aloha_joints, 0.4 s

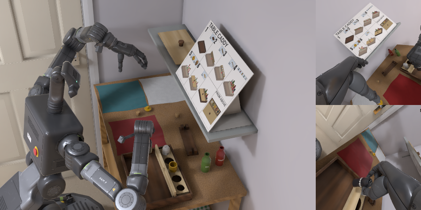R joints 96 80 -55 131 107 -70 -27, 400 -238 142, 31 -8 -95, 26 97 1, 17, tips 15 24 124, 15 66 125, 7 45 62, -10 43 56, -22 42 51. L joints 137 26 -65 96 -88 84 -136, 450 -11 392, 20 -16 -97, -77 58 -26, 96, tips 15 12 123, 21 -106 124, 4 -106 125, -13 -107 122, -28 -104 102. Torso joints 147. Base. Camera -270 -1378 1468, 41 65 -64, 86 -52 2
[2.388, 0.446, -1.141, 1.680, -1.535, 1.467, -2.382, 1.00, 0.015, 0.012, 0.123, 0.021, -0.106, 0.124, 0.004, -0.106, 0.125, -0.013, -0.107, 0.122, -0.028, -0.104, 0.102, 1.673, 1.392, -0.967, 2.290, 1.862, -1.228, -0.467, 0.18, 0.015, 0.024, 0.124, 0.015, 0.066, 0.125, 0.007, 0.045, 0.062, -0.010, 0.043, 0.056, -0.022, 0.042, 0.051, 0.147, 0.000, 0.000, 0.000]

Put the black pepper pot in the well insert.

[2.388, 0.446, -1.142, 1.680, -1.535, 1.468, -2.383, 1.00, 0.015, 0.012, 0.123, 0.021, -0.106, 0.124, 0.004, -0.106, 0.125, -0.013, -0.107, 0.122, -0.028, -0.104, 0.102, 1.623, 1.587, -0.938, 2.160, 2.039, -1.262, -0.785, 0.02, 0.017, 0.044, 0.118, 0.018, 0.045, 0.119, 0.007, 0.044, 0.063, -0.010, 0.044, 0.055, -0.022, 0.042, 0.051, 0.147, 0.000, 0.000, 0.001]
